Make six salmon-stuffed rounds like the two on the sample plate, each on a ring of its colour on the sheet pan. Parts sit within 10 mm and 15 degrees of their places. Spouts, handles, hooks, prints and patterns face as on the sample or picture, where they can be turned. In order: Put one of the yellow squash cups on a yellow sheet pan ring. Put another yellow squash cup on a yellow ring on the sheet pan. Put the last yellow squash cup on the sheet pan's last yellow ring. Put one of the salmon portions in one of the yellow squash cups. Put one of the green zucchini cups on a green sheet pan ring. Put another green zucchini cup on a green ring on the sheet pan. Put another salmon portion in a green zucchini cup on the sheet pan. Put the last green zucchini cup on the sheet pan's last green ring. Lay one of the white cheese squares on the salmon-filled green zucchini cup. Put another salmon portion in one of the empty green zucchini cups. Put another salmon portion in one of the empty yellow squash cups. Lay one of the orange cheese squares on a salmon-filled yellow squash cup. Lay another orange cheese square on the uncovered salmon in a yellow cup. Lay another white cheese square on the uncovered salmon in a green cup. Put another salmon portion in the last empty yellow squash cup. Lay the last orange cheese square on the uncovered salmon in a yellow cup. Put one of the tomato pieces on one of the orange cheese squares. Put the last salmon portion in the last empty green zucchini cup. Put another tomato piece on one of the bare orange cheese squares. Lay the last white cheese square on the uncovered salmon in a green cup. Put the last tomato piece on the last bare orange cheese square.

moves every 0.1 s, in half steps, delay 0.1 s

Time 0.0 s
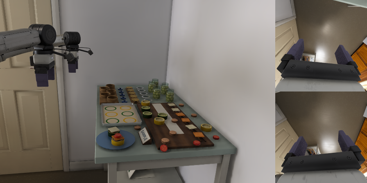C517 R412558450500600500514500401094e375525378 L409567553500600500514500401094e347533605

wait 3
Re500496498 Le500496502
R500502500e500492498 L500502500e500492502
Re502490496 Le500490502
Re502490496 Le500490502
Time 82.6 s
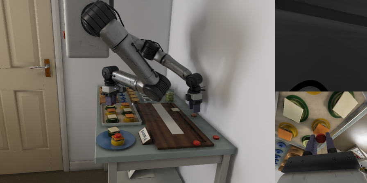C517 R466609533502600498448500415028e523566477 L588616537514599502515500401045e520535576

hold
hold
R498516500 L498516502500500500497
R498530498 L498530502500500500496
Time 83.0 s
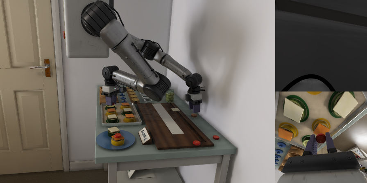C517 R466609533501600499448500415028e523566476 L588617537514599502514500401045e520535576

R498534498 L496534500
R498526498 L500526498
R500518500 L502520500
R500514500 L500514500500500500497
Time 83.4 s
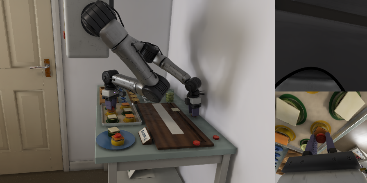C517 R466615533502600499448500415028e522567475 L588623538514599502514500401041e518538572

hold
hold
hold
R500500500500500500511 L500500500500500500497
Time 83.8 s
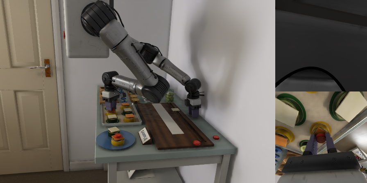C517 R466617533501600499448500415028e522567475 L588624537514599502514500401038e518540570

L500500500500500500496
hold
L500500500500500500497
hold
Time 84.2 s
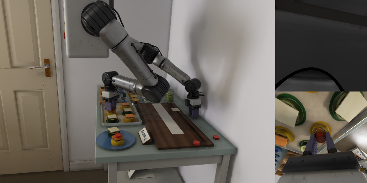C517 R466617533501600499448500415033e522567475 L588624537514599502514500401033e518540570

hold
R500492500 L500492500
R500476500 L500478500
R513466489500498500500 L494460501
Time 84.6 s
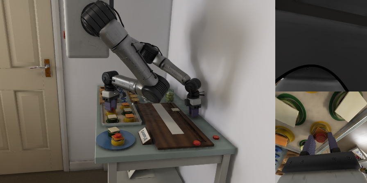C517 R466616533501600499448500415039e522567475 L588623537514599502514500401032e518539571

R535468474502492500500 L479444504500500502500
R561478454500486500503 L453442507500500504500
R579486442500482500500 L424450512499500506500
R585492435500480500500 L400468516499500506500
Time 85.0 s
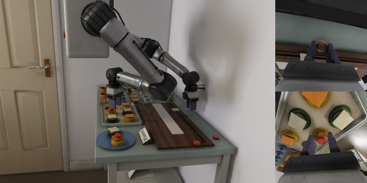C517 R474610527502600499453500412039e528563470 L581613538513599502514500401032e520533583

R590496427500480502500 L388484516499500506500
R592500427498480502500 L382496516497500506500
R592502427498480500500 L382500518499498506500
R590500429500478500500 L382502518499498506500
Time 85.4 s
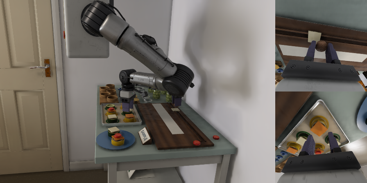C517 R493609512501600499467500406042e541551451 L559609542510600501514500401032e516528602

R592500427500478500500 L384502516499500506500
R592500427500480500500 L384502516499500508500
R592500429500480500500 L383500518
R592500427500480500500 L382502518499500506500
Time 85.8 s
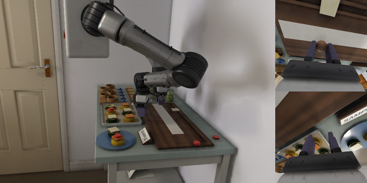C517 R511609498501600500481500402042e546537432 L535609545506600501515500401032e510528614

R592500427500478500500 L382502516499500506500
R592500427500478500500 L382502516499500506500
R592500429498480500500 L384500516499500506500
R592500429498480500500 L383502518499500506500
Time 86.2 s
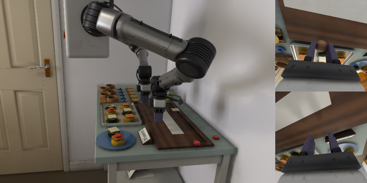C517 R531609483501600500496500400042e545524415 L511609548503600500515500401032e502531622

R592500429500478502500 L385502518499500506500
R592500427500478500500e486458460 L383502518499500506500
R592502427500480500500e485468466 L384500516499500506500
R590504429500480500500e479488466 L386502516499500506500
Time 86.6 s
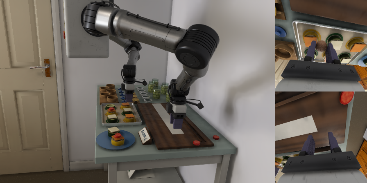C517 R550609468500600500511500401042e542514404 L487610552499600500515500401032e493536629

R586510431500480500500e481498472 L390504517499500506500
R573518441500480500500e489504487 L404508514
R555526459500484500500 L427512510500500504500e455530511
R533524477498490500500 L453514507e461526508
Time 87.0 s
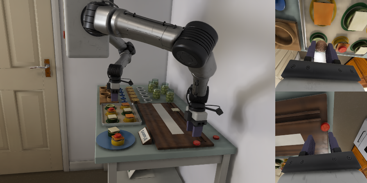C517 R566612455500600500524500403042e539513399 L466611555496600499515500401032e483542633

R513514491 L477508504e477514506
hold
hold
hold
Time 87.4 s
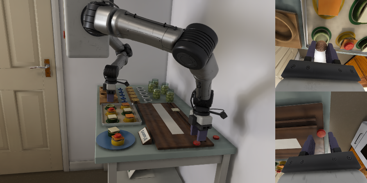C517 R569614453500600500527500404042e539514400 L462612556495600499515500401032e478546634

R498516500500500500497 L500516500500500496500
R500528500500500500496 L500530500501500492500
R498534500 L498534500501500492500
R500526500 L498528500
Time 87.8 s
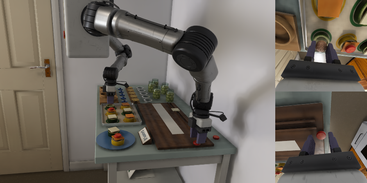C517 R569618453500600500527500404038e539516401 L462616556498600499515500401032e477547634

R500520500500500500497 L500520500
R502512500 L500514500
R500506500500500500497
R500502500
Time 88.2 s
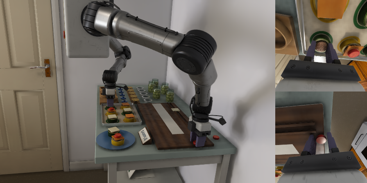C517 R569622453500600500527500404032e540518403 L462620556500600499515499401032e476549633

R500500500500500500497 L502500500502500498511
hold
L500500500500500500500
hold
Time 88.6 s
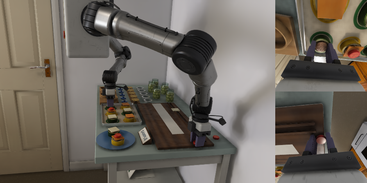C517 R569622453500600500527500404029e540518403 L462620556500600500515500401032e476550632

R500500500500500498497
R500500500500500498496
R500498500 L500498500
R500486500 L500486500
